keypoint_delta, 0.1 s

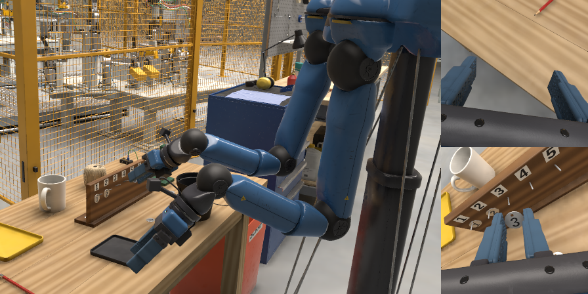R -208 507 1326, -73 62 28, 58 36 73, 24. L -133 512 883, -66 71 -24, -10 24 97, 94. Base. Camera 635, 2 29 96, 100 -8 0

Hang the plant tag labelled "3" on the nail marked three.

R485521493499492512493487507 L500500500 B500500500
